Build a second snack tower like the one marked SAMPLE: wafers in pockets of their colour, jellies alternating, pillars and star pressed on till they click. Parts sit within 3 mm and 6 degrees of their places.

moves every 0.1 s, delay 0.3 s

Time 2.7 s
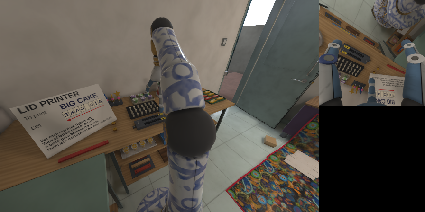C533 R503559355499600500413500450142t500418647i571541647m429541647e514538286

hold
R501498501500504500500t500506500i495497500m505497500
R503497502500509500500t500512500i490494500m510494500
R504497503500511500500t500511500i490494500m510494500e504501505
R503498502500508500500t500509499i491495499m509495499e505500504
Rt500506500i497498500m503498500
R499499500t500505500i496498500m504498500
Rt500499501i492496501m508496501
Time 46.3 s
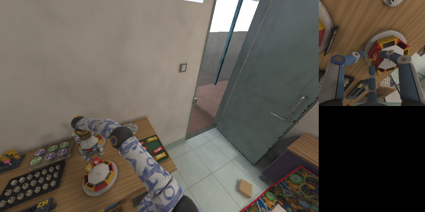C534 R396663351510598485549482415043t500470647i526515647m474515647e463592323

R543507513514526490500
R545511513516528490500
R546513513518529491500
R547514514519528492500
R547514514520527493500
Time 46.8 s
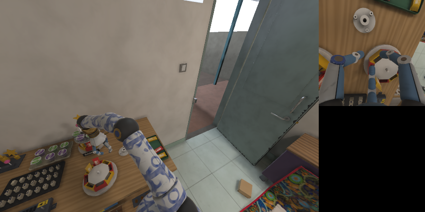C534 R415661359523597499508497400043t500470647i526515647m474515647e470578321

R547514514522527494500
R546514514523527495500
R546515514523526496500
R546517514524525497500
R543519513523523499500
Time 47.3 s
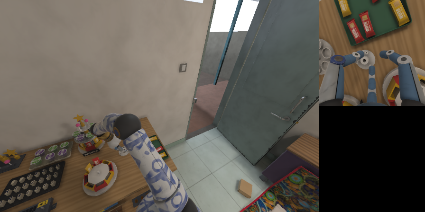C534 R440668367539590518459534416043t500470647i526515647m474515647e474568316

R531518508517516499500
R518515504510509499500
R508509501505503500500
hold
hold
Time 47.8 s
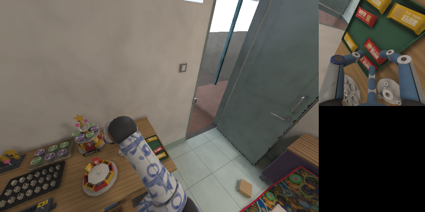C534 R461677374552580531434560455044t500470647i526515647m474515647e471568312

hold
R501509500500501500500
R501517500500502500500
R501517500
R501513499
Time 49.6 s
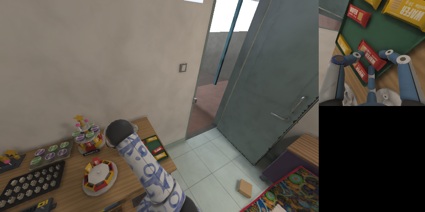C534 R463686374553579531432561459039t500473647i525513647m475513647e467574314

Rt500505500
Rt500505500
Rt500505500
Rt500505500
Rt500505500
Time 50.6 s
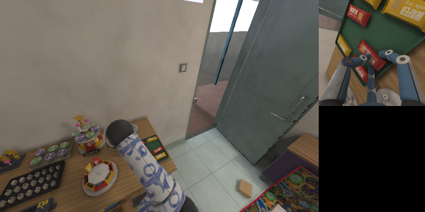C534 R463686374553579531433561459029t500489647i524513647m475513647e467574314

Rt500502497i494497498m506498498
Rt500503498i492496498m508497498
hold
hold
Ri493498498
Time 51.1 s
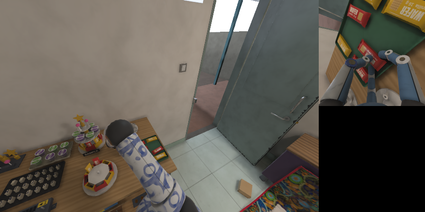C534 R463686374553579531433561459024t500494646i524513647m476512646e467574314

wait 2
R501494499
R500485498
R498470494502504502500t500501499
R495460488506509504500
R490462477511517508500
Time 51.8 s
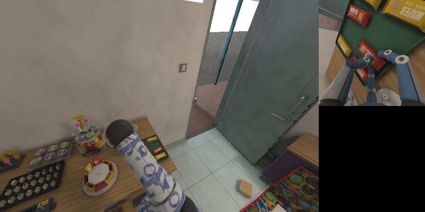C534 R463685374553579532433561459022t500496646i523512647m476512646e467573313

R485471468516524511500i492499498
R482481463518528512500m507499498
R483489462518529513500
R482492462518529514500i493498498
R482493463517529513500
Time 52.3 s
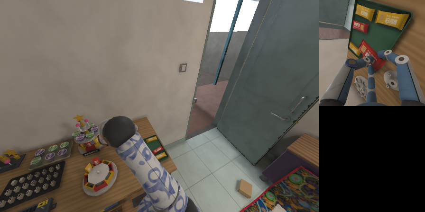C534 R458667365550580532419557486021t500496645i523511647m476511646e472561303

R481494464517530513500
R480494467517530514500m506498498
R479494469517529514500
R478494472517530513500
R476494475516530513500m507499498
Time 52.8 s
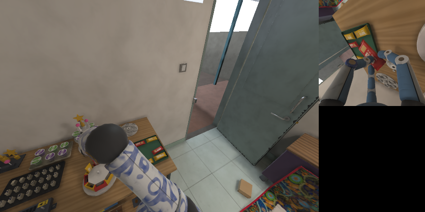C534 R448662345548582532417530548021t500496645i523511647m477512646e470557289

R475494477516530514500
R474493480516529514500
R473494483516529514500
R471494486516530514500
R470494488515530514500
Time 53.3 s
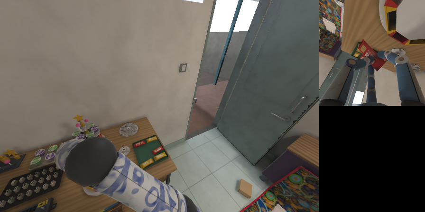C534 R435659331545584532454490588021t500496645i523511647m476511646e466557278

R469494490515530514500
R469494492515530514500
R468495493515530515500
R467495494515530515500
R467497494515530514500
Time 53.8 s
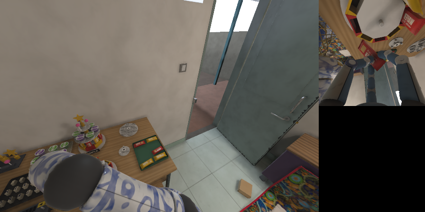C534 R418655324541585532514459590021t500496645i523511647m476511646e459563271

R470500494514529513500
R478504495510522511500
R486506497507514507500
R494505498503506504500
hold
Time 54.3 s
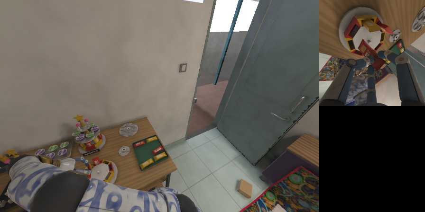C534 R400653321538586533568450553021t500496645i523511647m476511646e450575268

hold
hold
R501500499501500500500
hold
R501504499500501499500
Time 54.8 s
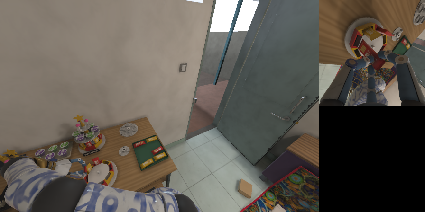C534 R396655320536587533578452541021t500496645i523511647m476511646e447579267

R501512499500502498500
R500515499
R500512498
R501508498501500500500
R502506496
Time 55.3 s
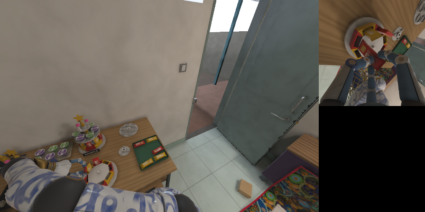C534 R395657320538586533578451539021t500496645i523511647m476511646e446581268

R499506499497500498500
R495508505490500494500
R490508504489500494500
R485503495494500497500
R487503488498500499500
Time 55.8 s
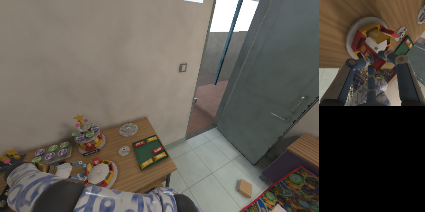C534 R395661320540586532577450539021t500496645i523511647m476511646e444585269

R495509492
R501514498
R503513499
R504510498
R504505498
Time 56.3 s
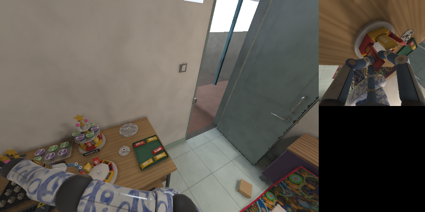C534 R388664318545586523574449545020t500497645i523511647m477511646e439601278

hold
hold
hold
hold
hold
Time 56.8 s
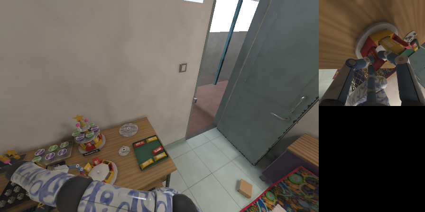C534 R388669318545586523574449545020t500497645i523511647m477511646e438603278

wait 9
R503501499
hold
R503502498
R503503498
R503503498
hold
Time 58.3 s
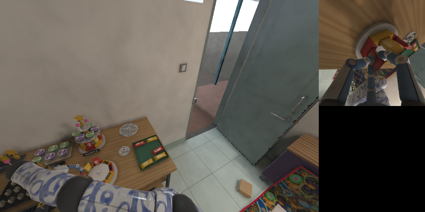C534 R388669318545586523574449545020t500497645i523511647m477511646e438603278

hold
Rt500499500i495499498m505499498
Rt500489502i498501499m502501499
Rt500478502i502503500m499503500
Rt500477501i503504500m498503500
R504501499t500484500i503503500m498503500
hold
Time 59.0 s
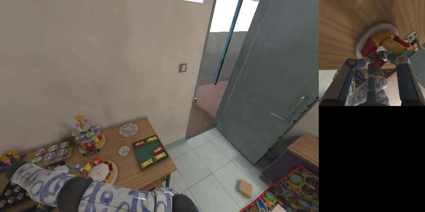C534 R388669318545586523574449545023t500494645i523511647m476512646e438604278

Rm499501500
hold
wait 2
R500487495
R499482494500500499500
hold
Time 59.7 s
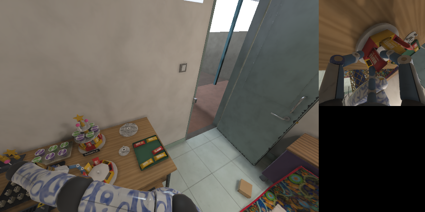C534 R388670318545586523574449545044t500470646i526515647m474515646e438604278

R505500498
hold
hold
hold
hold
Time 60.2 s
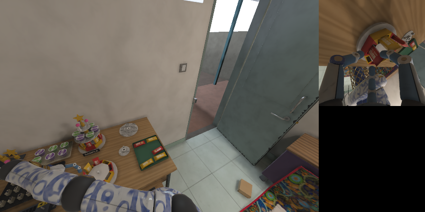C534 R386665317546586523573449545044t500470646i526515647m474516646e438608280

R506500499
R507501503499499500500
R509501510498496499500
R511501518497493498500
R514502526497490497500
R517503533496487495500
R522504543494483493500m503503501
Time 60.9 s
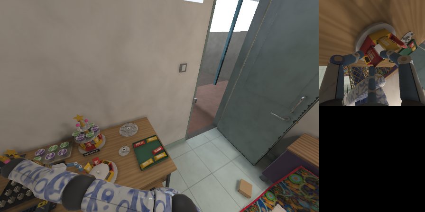C534 R387665320546586523572449548044t500470646i526515647m474516646e438607281

R527505550492480492500m502505502
R531503551490477490500m503503501
R538504555489474487500m501502500
R543505557488472486500t500506499m501501500
R547504555486470484500t500506499
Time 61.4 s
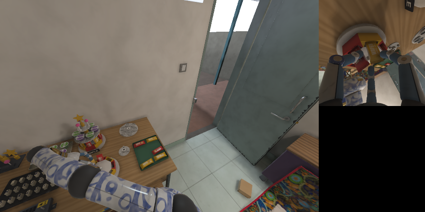C534 R395666339548584526551449570047t500467647i526515647m473514646e440603288

R550503552484467482500e514494531
R553504551481465481500t500504500m507500499e516493531
R554505548479464480500t500501500m507501499e515495529
R559507544477463478500t500501500m507502499
R559506536475462478500m502501500
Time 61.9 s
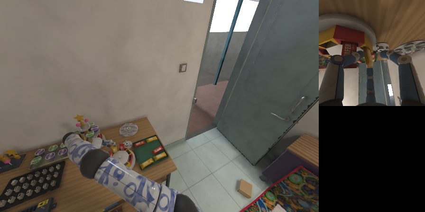C533 R417668369555577532494465594046t500471646i526515647m468512647e446595300

R555506529475463479500m500501500
R553507524474464479500t500496501
R549508519474464480500
R544508514475466481500
R539508508476468483500
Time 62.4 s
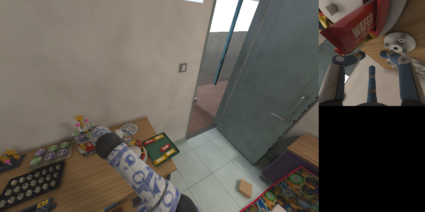C534 R445671391560570538432520570042t500473646i526515647m475515647e456587311

R535508505477471484500
R532509501479473486500i503499500
R526507500482476488500
R521506498485480490500
R516505498489485492500
